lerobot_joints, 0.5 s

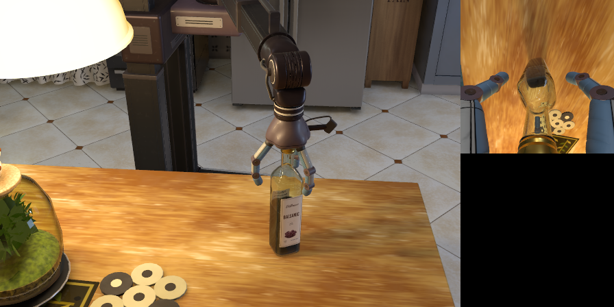R joints 69 245 225 0 -90 33, 380 -843 200, 1 0 -100, -20 -98 0, 104, tips 0 -60 147, 52 30 147, -52 30 147. Torso joints 733. Camera 473 -1832 867, -18 83 -52, 98 20 -2
{"j1.pos": 68.7, "j2.pos": 244.7, "j3.pos": 224.9, "j4.pos": 0.2, "j5.pos": -90.1, "j6.pos": 32.7, "grip.pos": 73, "thumb_x.pos": 0.0, "thumb_y.pos": -60.1, "thumb_z.pos": 147.0, "index_x.pos": 52.1, "index_y.pos": 30.1, "index_z.pos": 147.0, "middle_x.pos": -52.0, "middle_y.pos": 30.0, "middle_z.pos": 146.7, "t1.pos": 732.6}

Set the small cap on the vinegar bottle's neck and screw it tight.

{"j1.pos": 68.6, "j2.pos": 243.8, "j3.pos": 224.1, "j4.pos": 0.1, "j5.pos": -89.7, "j6.pos": 33.0, "grip.pos": 74, "thumb_x.pos": 0.0, "thumb_y.pos": -60.3, "thumb_z.pos": 147.0, "index_x.pos": 52.4, "index_y.pos": 30.4, "index_z.pos": 146.9, "middle_x.pos": -52.3, "middle_y.pos": 30.1, "middle_z.pos": 146.6, "t1.pos": 739.6}
